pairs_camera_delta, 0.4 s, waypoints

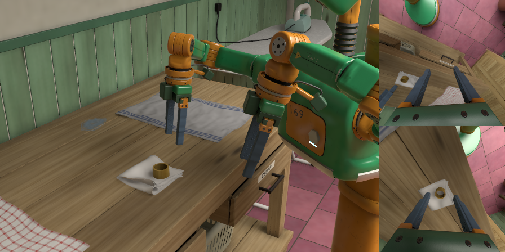R -38 22 1137, -8 93 36, 41 36 -84, 60. L 109 68 857, -27 88 40, -3 41 -91, 60. Camera 1451, 0 -91 -41

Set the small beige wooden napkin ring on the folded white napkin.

done
